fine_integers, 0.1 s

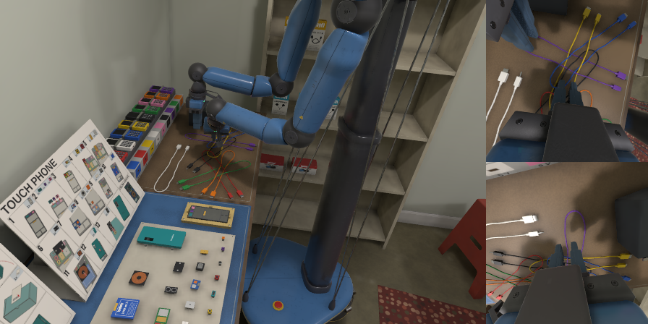R 445 -266 75, 0 -1 -100, -19 -98 1, 17. L 367 -179 66, -4 -57 -82, -100 9 -1, 10. Base. Camera 429 1074 792, -12 -82 -55, -99 9 8
44467,-26558,7511,31222,-2989,6,1703,36660,-17881,6603,17826,-19534,5626,1014,0,0,0

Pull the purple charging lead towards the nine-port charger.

44710,-26029,6880,31245,-3042,63,1703,36154,-18253,6261,17365,-19661,5602,1014,10,-3,-2
